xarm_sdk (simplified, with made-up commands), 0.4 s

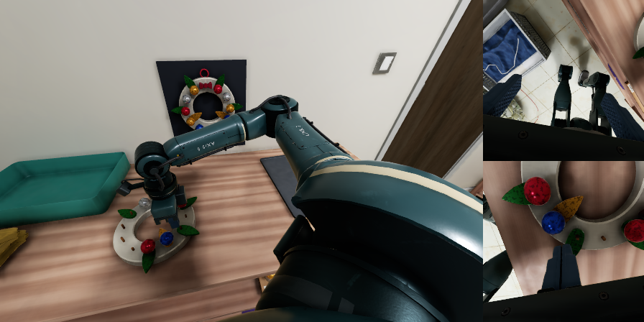R 414 -176 97, 0 0 -100, 83 -55 0, 0. L 362 206 347, 0 0 -100, 0 -100 0, 110. Base. Head -50 35. Camera 86 -67 508, 53 -63 -57, -77 -64 0
right.set_servo_cartesian([414.2, -175.7, 97.0, 179.8, 0.0, 56.6])
right.set_gripper_position(1)
left.set_servo_cartesian([362.0, 206.5, 346.5, 179.9, 0.0, 0.0])
left.set_gripper_position(850)
base.move(0.0, 0.0, 0.0)
head.move(-50.1, 35.1)

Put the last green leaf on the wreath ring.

right.set_servo_cartesian([384.1, -255.6, 96.7, 180.3, -0.2, 39.2])
right.set_gripper_position(301)
left.set_servo_cartesian([362.0, 206.2, 346.3, 180.0, 0.0, 0.0])
base.move(-0.1, -0.1, 0.0)
